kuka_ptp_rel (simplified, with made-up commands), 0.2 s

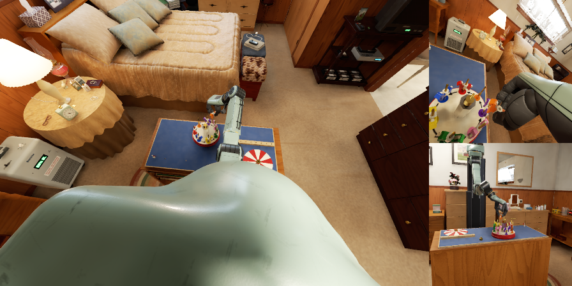R joints -12 34 66 36 -82 -62, 667 262 972, 0 6 -100, 26 96 6, 11, tips 19 40 149, 31 71 150, 8 71 150, -13 51 68. Torso joints 762. Base. Head 21 62. Camera 69 24 1726, 45 17 -88, 37 -93 0

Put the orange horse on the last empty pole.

PTP_REL {A1 -4.55, A2 0.50, A3 0.71, A4 -3.33, A5 3.70, A6 7.71}
GRIP(0.0)
